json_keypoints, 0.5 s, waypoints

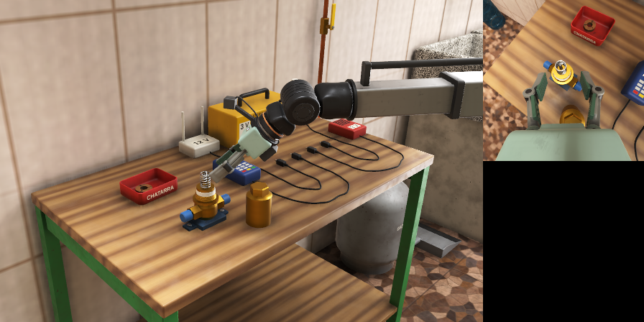R 690 744 130, 57 42 -71, 58 -81 -2, 60. Camera -34 1407 602, 64 -64 -42, -70 -71 2
{"arm": {"points": [622.0, 692.9, 214.6, 667.1, 776.2, 130.7, 713.5, 711.0, 129.1]}}

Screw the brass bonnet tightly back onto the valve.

{"arm": {"points": [567.5, 626.6, 226.9, 604.1, 711.4, 140.5, 651.9, 647.4, 135.0]}}
